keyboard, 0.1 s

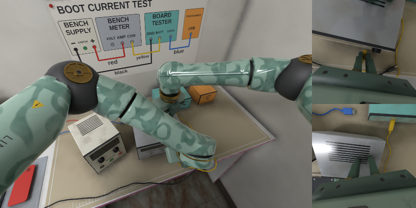R 46 449 353, 0 100 0, 82 0 57, 25. L 76 508 239, -11 91 39, 97 0 26, 11. Base. Head -5 46. Camera 1379, 0 72 70, 100 0 0

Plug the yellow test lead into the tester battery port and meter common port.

R> f3 s2 L> a2 w4 x11
